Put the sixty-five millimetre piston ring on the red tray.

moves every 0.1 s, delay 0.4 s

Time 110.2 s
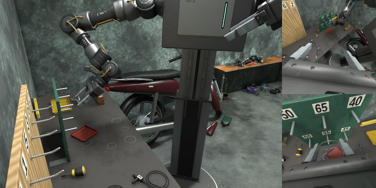C526 R429614462428565476461491592064e417534513 L561523390430562537545498589110e665500388

R505528508500503492500e510517522
R505527508500502492500e513521530
R504529509500502492500
R502529509500503492500
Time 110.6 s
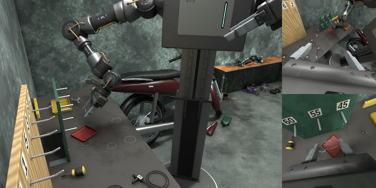C526 R432632467437575480465496594064e420541514 L561523390430562537545498589110e666500388

R501521505500502494500
R501513504500501496500e506508510
R501506501500501498500e503504506
R501502501
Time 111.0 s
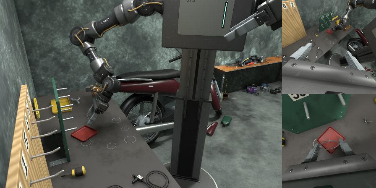C526 R434644471445582483469499595064e425549525 L561523390430562537545498589110e666500388

hold
hold
R499504499
R498508498
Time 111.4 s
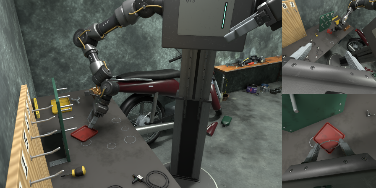C526 R434647472448584484470500595064e427551528 L561523390430562537545498589110e665500388

R496514496
R493516496
R491514496
R489510496
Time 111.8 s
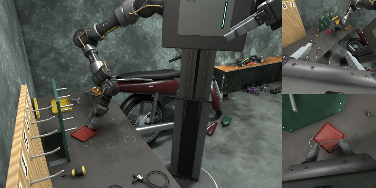C526 R434649472448584484470500595064e427552527 L561523390430562537545498589110e665500388

R488508496
R488507497
R490508497
R492508498
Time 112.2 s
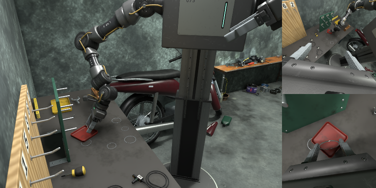C526 R431654470448584484470500595064e428555526 L561523390430562537545498589110e666500388

R494508498
R495507499
R497504499500499500500
hold
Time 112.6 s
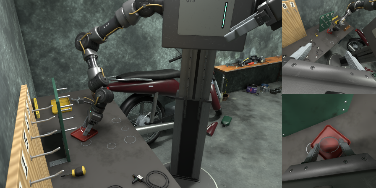C526 R426658469448584484470500595065e429556525 L561523390430562537545498589110e666500388

R500500500500500500500
hold
R500500500
hold
